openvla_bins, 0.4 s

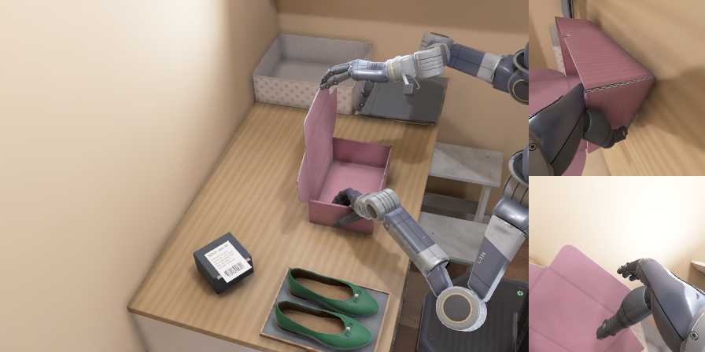R 208 -214 1453, -50 54 67, -84 -48 -25, 96, tips 15 -12 123, 21 106 124, 4 106 125, -13 107 122, -28 105 102. L 215 123 1552, -61 49 62, -36 53 -77, 24, tips 14 -27 124, 21 -66 125, 4 -66 125, -13 -67 122, -27 -70 110. Base. Camera 2009, -9 -72 -69

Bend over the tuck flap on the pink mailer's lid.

87 134 151 124 147 109 255 128 128 128 128 128 128 128 128 128 128 128 128 128 128 128 128 128 128 128 128 128 65 128 128 128 128 128 128 128 128 128 128 128 128 128 128 128 128 128 128
